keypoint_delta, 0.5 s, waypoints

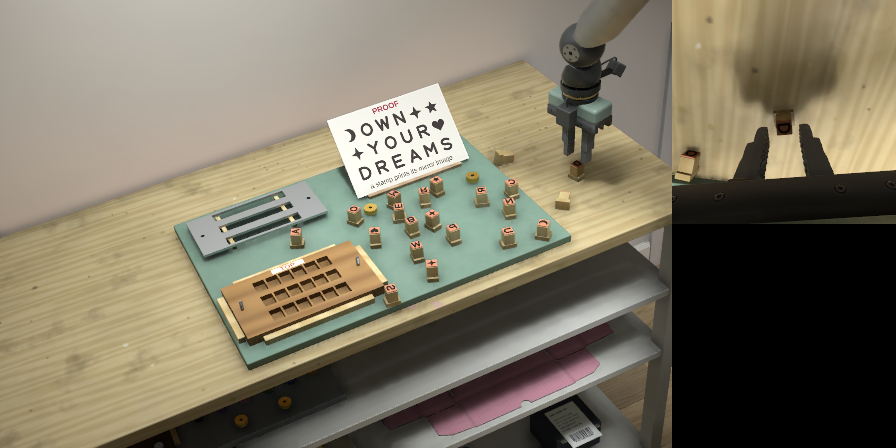R 329 1048 1500, 0 100 0, 61 0 -79, 30. Base. Camera 1107, -7 61 79, 99 12 0

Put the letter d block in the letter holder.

R500529500 B500500500
